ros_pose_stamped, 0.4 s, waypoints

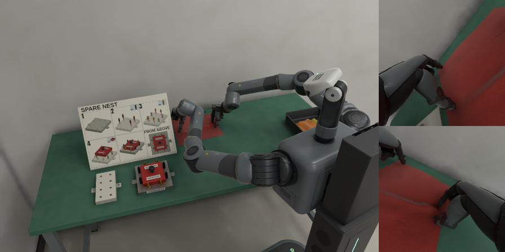R 703 32 835, 6 25 -97, 96 -29 -2, 16, tips 18 18 123, 24 57 122, 6 44 70, -13 40 61. L 798 213 841, 19 22 -96, -95 29 -12, 67, tips 18 9 122, 29 -105 124, 6 -44 75, -13 -40 67. Base. Camera -461 745 1778, 74 -35 -58, -47 -88 -6
right_pose: {position: {x: 0.7027, y: 0.0316, z: 0.8351}, orientation: {x: -0.798, y: -0.589, z: -0.098, w: 0.084}}
right_gripper: {position: 0.0159}
right_thumb: {thumb_x: 0.0180, thumb_y: 0.0179, thumb_z: 0.1230}
right_index: {index_x: 0.0244, index_y: 0.0568, index_z: 0.1223}
right_middle: {middle_x: 0.0056, middle_y: 0.0439, middle_z: 0.0695}
right_ring: {ring_x: -0.0132, ring_y: 0.0404, ring_z: 0.0613}
left_pose: {position: {x: 0.7978, y: 0.2134, z: 0.8411}, orientation: {x: -0.597, y: 0.789, z: 0.030, w: 0.144}}
left_gripper: {position: 0.0668}
left_thumb: {thumb_x: 0.0177, thumb_y: 0.0088, thumb_z: 0.1223}
left_index: {index_x: 0.0289, index_y: -0.1049, index_z: 0.1239}
left_middle: {middle_x: 0.0056, middle_y: -0.0441, middle_z: 0.0748}
left_ring: {ring_x: -0.0131, ring_y: -0.0403, ring_z: 0.0666}
base: {forward: 0.0000, left: 0.0000, turn_left: 0.000}

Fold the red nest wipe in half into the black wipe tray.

right_pose: {position: {x: 0.7035, y: 0.0312, z: 0.8345}, orientation: {x: -0.798, y: -0.589, z: -0.098, w: 0.084}}
right_gripper: {position: 0.0038}
right_thumb: {thumb_x: 0.0158, thumb_y: 0.0267, thumb_z: 0.1235}
right_index: {index_x: 0.0256, index_y: 0.0703, index_z: 0.1247}
right_middle: {middle_x: 0.0056, middle_y: 0.0439, middle_z: 0.0748}
right_ring: {ring_x: -0.0132, ring_y: 0.0404, ring_z: 0.0666}
left_pose: {position: {x: 0.7993, y: 0.2134, z: 0.8399}, orientation: {x: -0.597, y: 0.788, z: 0.029, w: 0.144}}
left_gripper: {position: 0.0661}
left_thumb: {thumb_x: 0.0190, thumb_y: 0.0081, thumb_z: 0.1222}
left_index: {index_x: 0.0287, index_y: -0.1050, index_z: 0.1241}
left_middle: {middle_x: 0.0056, middle_y: -0.0441, middle_z: 0.0749}
left_ring: {ring_x: -0.0132, ring_y: -0.0403, ring_z: 0.0667}
base: {forward: 0.0001, left: 0.0000, turn_left: 0.000}
